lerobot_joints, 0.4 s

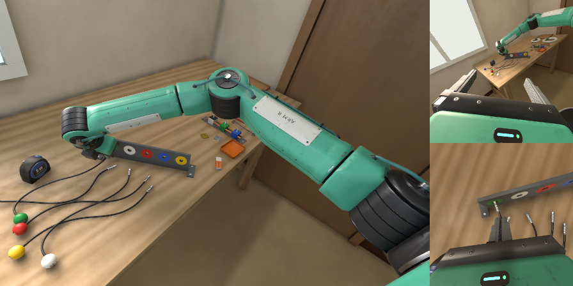R joints 98 61 -123 62 -100 81 118, 586 -720 63, -20 -43 -88, -91 41 0, 3. L joints 45 23 -19 109 -81 72 -56, 568 50 340, 6 -98 -17, -91 2 -42, 110. Torso joints 596. Camera 500 -113 642, -32 -71 -63, -95 25 20
{"right_j1.pos": 98.4, "right_j2.pos": 61.3, "right_j3.pos": -123.3, "right_j4.pos": 62.5, "right_j5.pos": -99.9, "right_j6.pos": 81.2, "right_j7.pos": 118.4, "right_grip.pos": 3, "left_j1.pos": 44.8, "left_j2.pos": 23.2, "left_j3.pos": -18.8, "left_j4.pos": 108.7, "left_j5.pos": -80.9, "left_j6.pos": 72.3, "left_j7.pos": -56.2, "left_grip.pos": 100, "t1.pos": 595.9}

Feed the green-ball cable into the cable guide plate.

{"right_j1.pos": 97.2, "right_j2.pos": 62.1, "right_j3.pos": -122.8, "right_j4.pos": 58.4, "right_j5.pos": -99.7, "right_j6.pos": 79.5, "right_j7.pos": 114.1, "right_grip.pos": 0, "left_j1.pos": 44.8, "left_j2.pos": 23.2, "left_j3.pos": -18.8, "left_j4.pos": 108.7, "left_j5.pos": -80.9, "left_j6.pos": 72.3, "left_j7.pos": -56.2, "left_grip.pos": 100, "t1.pos": 595.9}
